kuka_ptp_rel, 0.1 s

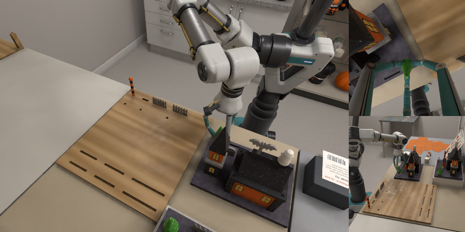R joints -3 132 19 114 -54 73 15, 479 -273 75, 0 0 -100, -96 -29 0, 22, tips 0 -17 199, 15 8 198, -15 9 199. Torso joints 168. Base. Camera 944 -337 651, -66 -14 -74, -22 98 1

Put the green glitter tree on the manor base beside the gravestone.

GRIP(7.0)
